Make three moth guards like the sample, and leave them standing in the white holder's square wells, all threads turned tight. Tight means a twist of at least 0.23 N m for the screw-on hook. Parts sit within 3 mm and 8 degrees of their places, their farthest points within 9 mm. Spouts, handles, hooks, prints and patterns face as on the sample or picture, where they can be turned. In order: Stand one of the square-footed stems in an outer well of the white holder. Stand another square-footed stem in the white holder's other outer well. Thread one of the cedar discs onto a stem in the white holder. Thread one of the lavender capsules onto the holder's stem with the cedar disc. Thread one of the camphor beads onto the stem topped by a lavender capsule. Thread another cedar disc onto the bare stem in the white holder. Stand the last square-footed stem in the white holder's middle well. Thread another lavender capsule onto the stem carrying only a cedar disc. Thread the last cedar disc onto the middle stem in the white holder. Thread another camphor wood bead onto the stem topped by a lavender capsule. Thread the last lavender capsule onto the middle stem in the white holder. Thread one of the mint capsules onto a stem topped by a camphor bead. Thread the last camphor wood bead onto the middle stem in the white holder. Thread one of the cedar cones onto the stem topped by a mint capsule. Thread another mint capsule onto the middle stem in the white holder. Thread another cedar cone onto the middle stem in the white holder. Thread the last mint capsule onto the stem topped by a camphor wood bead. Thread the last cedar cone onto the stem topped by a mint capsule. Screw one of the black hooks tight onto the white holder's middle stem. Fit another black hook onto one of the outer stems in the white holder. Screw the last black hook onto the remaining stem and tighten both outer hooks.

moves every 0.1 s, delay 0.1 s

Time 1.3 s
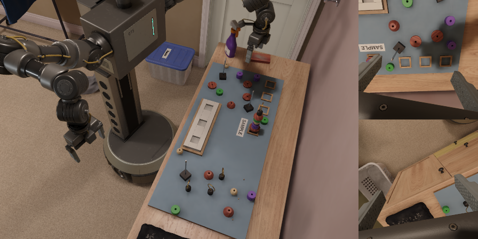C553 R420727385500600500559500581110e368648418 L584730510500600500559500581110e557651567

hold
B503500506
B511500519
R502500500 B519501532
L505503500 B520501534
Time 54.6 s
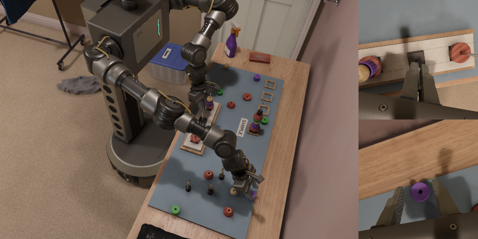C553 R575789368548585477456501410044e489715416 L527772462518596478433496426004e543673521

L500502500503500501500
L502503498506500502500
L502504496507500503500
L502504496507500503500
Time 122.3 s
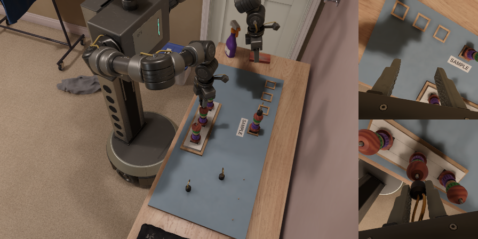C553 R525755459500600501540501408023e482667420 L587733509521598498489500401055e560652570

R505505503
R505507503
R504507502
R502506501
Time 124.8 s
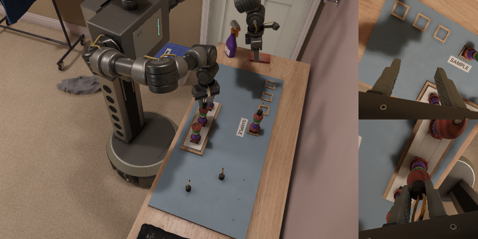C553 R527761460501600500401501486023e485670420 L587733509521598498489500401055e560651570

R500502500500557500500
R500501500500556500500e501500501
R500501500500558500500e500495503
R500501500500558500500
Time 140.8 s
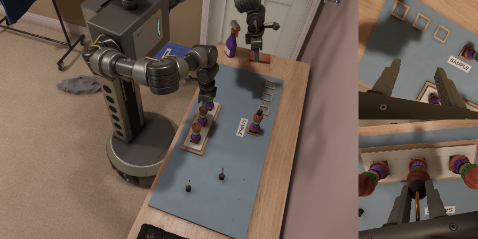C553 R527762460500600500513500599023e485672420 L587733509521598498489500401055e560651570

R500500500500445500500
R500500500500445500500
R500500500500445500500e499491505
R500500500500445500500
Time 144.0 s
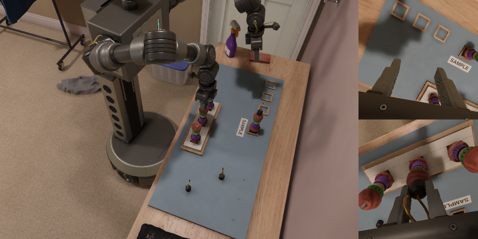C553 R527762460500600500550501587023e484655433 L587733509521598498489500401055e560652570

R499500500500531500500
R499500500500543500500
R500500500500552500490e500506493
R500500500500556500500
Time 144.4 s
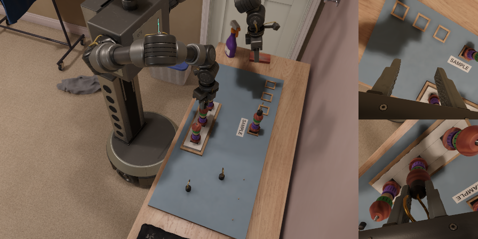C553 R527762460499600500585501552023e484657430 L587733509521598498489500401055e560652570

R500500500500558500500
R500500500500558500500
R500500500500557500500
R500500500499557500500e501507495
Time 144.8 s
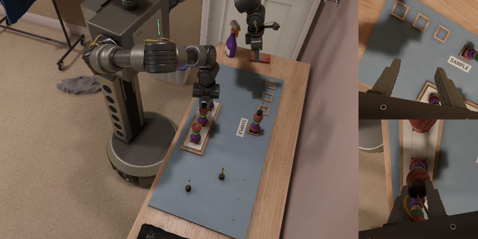C553 R527762460499600501596501471023e484661426 L587733509521598498489500401055e560652570

R500500500499557500500
R500500500499558499500
R500500500499557499500
R500501500500557500500e500507495
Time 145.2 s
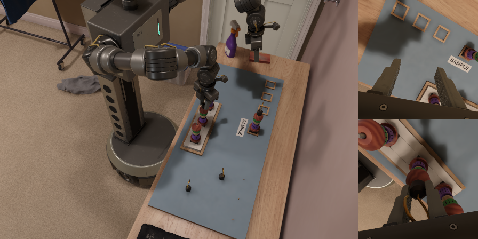C553 R527762460500600500553501415023e484664425 L587733509521598498489500401055e560652570

R500501500500557500500
R500500500499557500500
R500500500499558500500
R500501500500558500500e501507496
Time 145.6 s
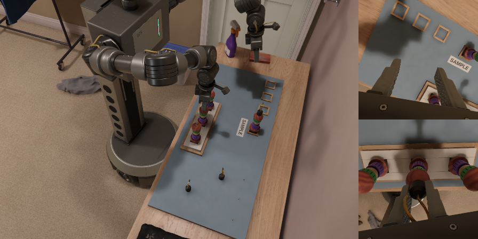C553 R527762460500600500473500404023e484667422 L587733509521598498489500401055e560652570

R500501500500557500500
R500500500500557500500
R500500500500557500500
R500501500500558500500e501501500
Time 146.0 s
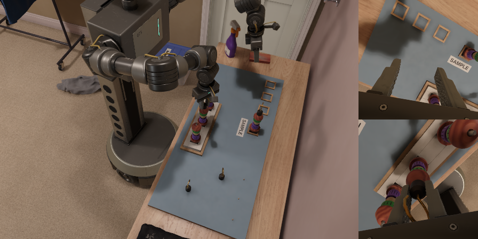C553 R527762460501600501406501465023e485672420 L587733509521598498489500401055e560652570

R500500500499557500500e501495504
R500500500499557500500
R500500500500558500500e501505499
R500500499500557500500e500497502
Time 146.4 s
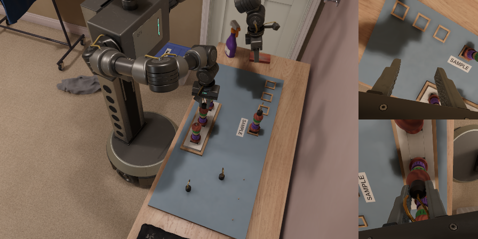C553 R527762461501600500411501545023e485672420 L587733510521598498489500401055e560652570

R500500499500557500500e500496503
R499500500500557500500
R499500500500557500500
R500500500500557500500e501500501
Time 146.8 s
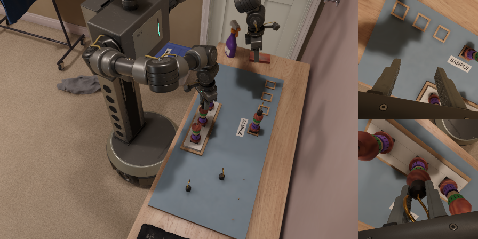C553 R527762460500600500464500593023e485672420 L587733509521598498489500401055e560652570

R500500500500554500500
R500500500500534500500
hold
R500500500500502500500
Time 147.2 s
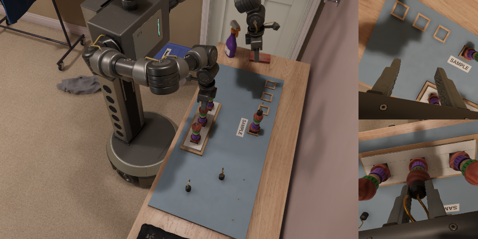C553 R527762460500600500533500594023e485673420 L587733509521598498489500401055e560652570

hold
hold
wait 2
R500500500500495500528
R500500500500487500500
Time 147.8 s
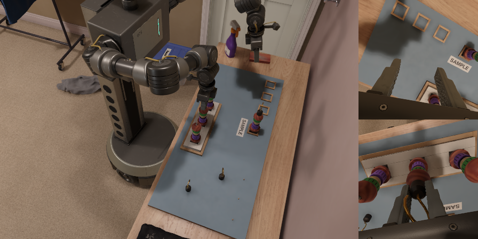C553 R527762460500600500534500594023e486673420 L587733509521598498489500401055e560652570

R500500500500471500500
R500500500500456500500
R500500500500447500500e499491504
R500500500500446500500
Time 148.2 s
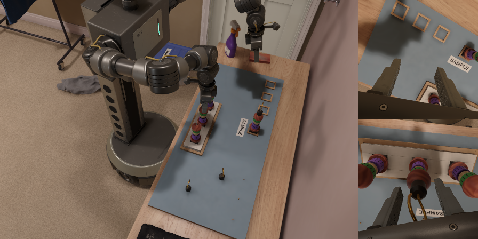C553 R527762460500600500495500600051e485672420 L587733509521598498489500401055e560652570

R499500500500446500500
R499500500500446500500
R500499500500446500500e498490505
R500499500500446500500
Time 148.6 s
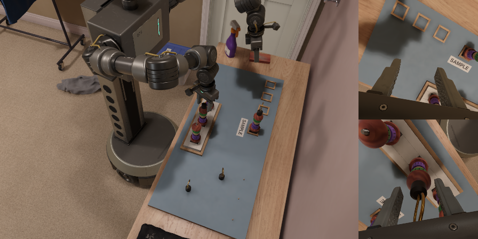C553 R527762460501600500419501559051e485668422 L587733509521598498489500401055e560652570

R500500500500446500500
R500500500500447500500e499492505
R500500500500446500500
R500499500500445500500
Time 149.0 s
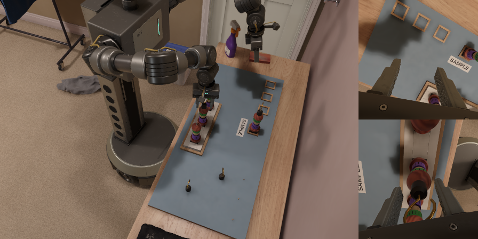C553 R527762460501600500401501486051e484664424 L587733509521598498489500401055e560652570

R499500500500445500500e499491506
R500500500500446500500
R500500500500447500500
R500500500500446500500
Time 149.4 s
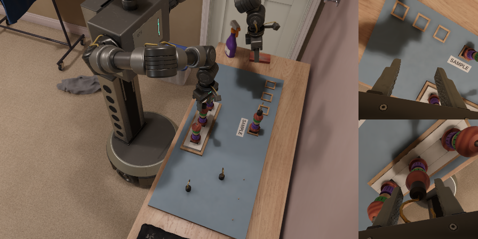C553 R527762460500600500441500420051e484661427 L587733509521598498489500401055e560652570

R500500500500445500500e500491508
R500499500500445500500
R500499501500446500500
R499500501500447500500
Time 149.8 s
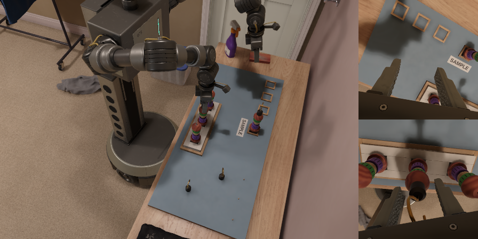C553 R527762460500600500506500400051e484658429 L587733509521598498489500401055e560651570

R500500500500445500500e500499501
R500500499500446501500
R500500499501446501500
R500499500501445500500e500501499
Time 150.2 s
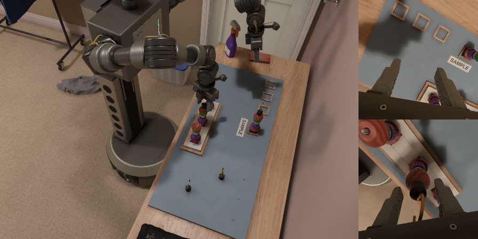C553 R527762460500600500574500433051e484657430 L587733509521598498489500401055e560651570

R500499501500446500500
R499500500500446500500
R500500500500446500500e500502499
R500500500500446500500
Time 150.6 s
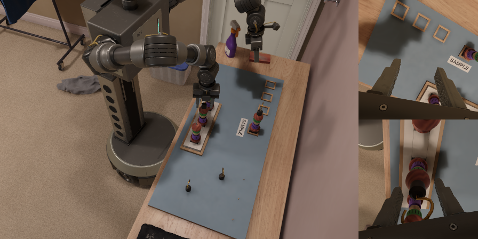C553 R527762460499600500600501506051e484656431 L587733509521598498489500401055e560651570

R500500499500446500500
R500500499500448500465
R499500501500464500500
R499499501500482500500
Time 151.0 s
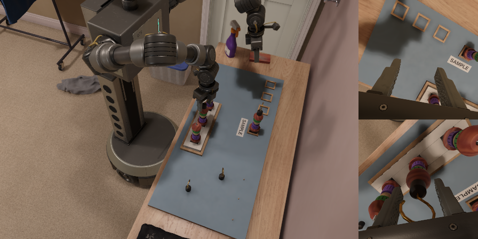C553 R527762460500600499562501579045e484655432 L587733509521598498489500401055e560652570

R500500500
R500500499500503500500
R500500500500517500500
R500500500500531500500
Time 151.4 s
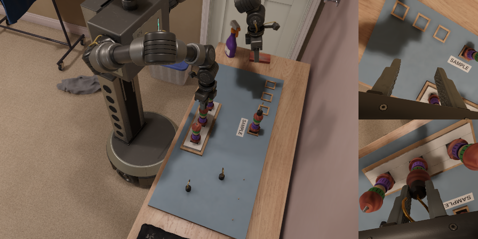C553 R527762460500600500558500581023e484655432 L587733509521598498489500401055e560652570

R500500500500543500490
R500500500500552500500e501506494
R500500500500555500500
R500501500500557500500
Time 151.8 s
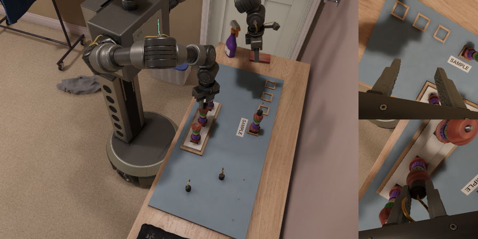C553 R527762460499600500596501529023e484658429 L587733509521598498489500401055e560651570

R500501500500556500500
R500500500500557500500
R500501500500555500500e500507494
R500501500500555500500
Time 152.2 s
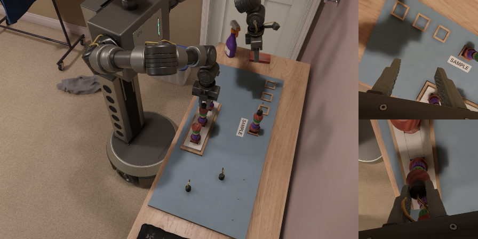C553 R527762460499600501587501450023e484662426 L587733509521598498489500401055e560651570

R500501500499556499500
R500501500499557500500
R500500500500556500500e500507495
R500501500500557500500
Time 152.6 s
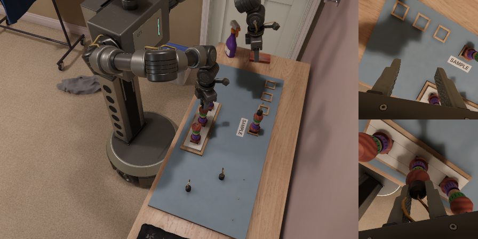C553 R527762460500600501523501403023e484666423 L587733509521598498489500401055e560652570

R500501500499556500500
R500501500499556500500
R500501500499556500500e501507496
R500501499500556500500
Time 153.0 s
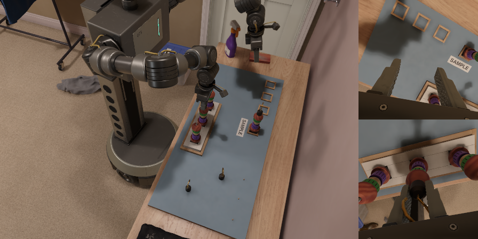C553 R527762461500600500445500416023e485669421 L587733509521598498489500401055e560652570

R500501499500556500500
R500501500499556500500
R500501500499557500500e502503500
R500501500499556500500e500494503
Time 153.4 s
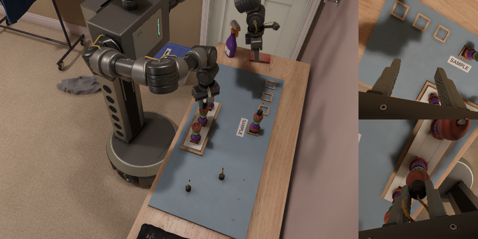C553 R527762460501600500404501473023e485672420 L587733509521598498489500401055e560652570

R500501499500557500500
R500501500499557500500e501502500
R500501499500556500500e501496504
R500501499500553501500
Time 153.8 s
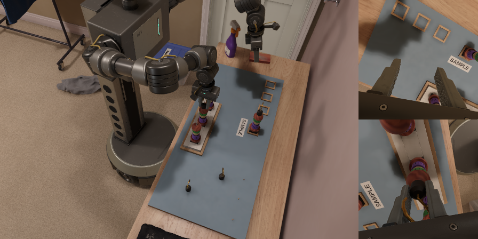C553 R527762460501600500420501560023e485671420 L587733509521598498489500401055e560652570

R500501500500541500500
R500501500499526500500e501501501
R500500500500511500500
hold
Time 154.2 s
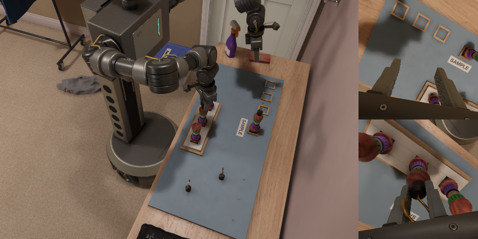C553 R527762460500600500460500592023e485671421 L587733509521598498489500401055e560652570

hold
R500501500500495500528
R500501500500488500500
R500500500500472500500
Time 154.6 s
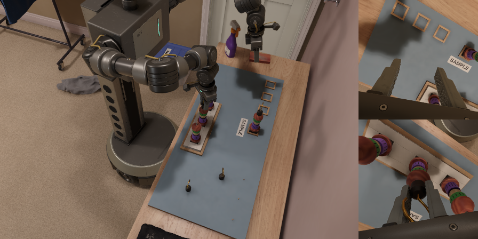C553 R527762460500600500459500591023e485671421 L587733509521598498489500401055e560652570

R500500500500457500500
R500500500500450500500e499491504
R499500500500449500500
R499499500500449500500
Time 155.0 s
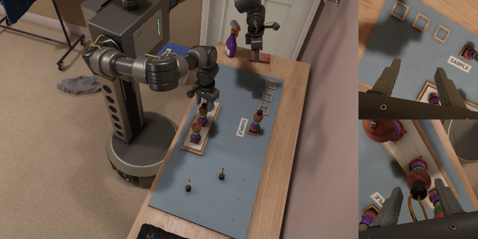C553 R527762460501600500413501550051e485668422 L587733509521598498489500401055e560651570

R500500500500449500500
R500500500500449500500e499491506
R500499500500449500500
R500499501500449500500
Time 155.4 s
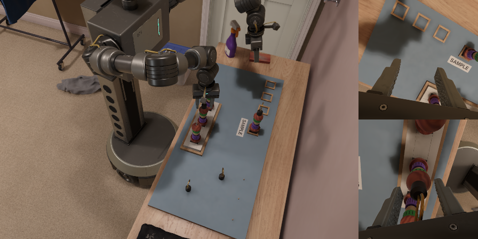C553 R527762460500600500401500487051e485666423 L587733509521598498489500401055e560652570

R500500501500449500500
R500500500500449500500e499491505
R500500500500448500500
R500500499500448500500
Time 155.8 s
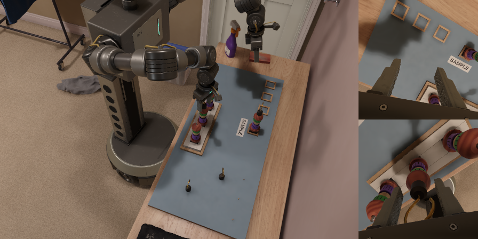C553 R527762461500600500436500423051e484663425 L587733509521598498489500401055e560651570

R500500500500449500500
R500499500500449500500e499491507
R499499500500452500465
R500499500501466500500
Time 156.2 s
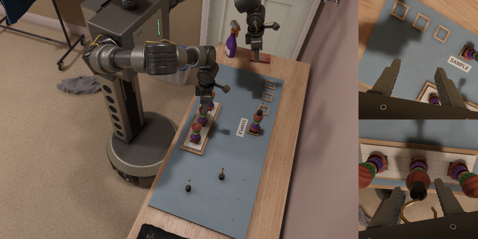C553 R527762460500600500514500401051e484659428 L587733509521598498489500401055e560651570

R500500500501482500500
R500501500500495500500
R500500500500504500500
R500500500500517500500
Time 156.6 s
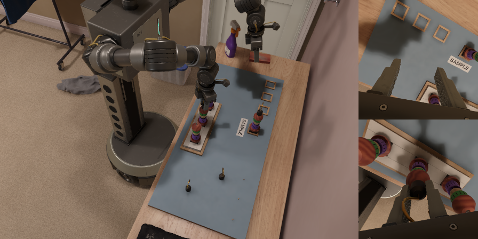C553 R527762460500600501537501407024e484659429 L587733509521598498489500401055e560651570

R500500500500530500500e500503498
R500500500500541500500
R500500500500549500490
R500500500500552500500
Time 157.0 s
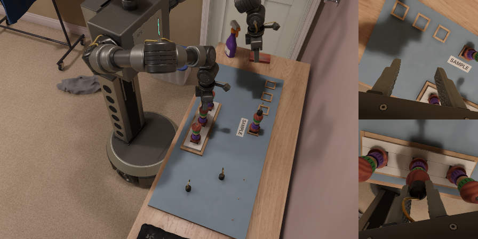C553 R527762460500600501490501401023e484661426 L587733509521598498489500401055e560652570

R500500500500552500500e501506496
R500500500500553500500
R500500500500550500500
R500500500500538500500
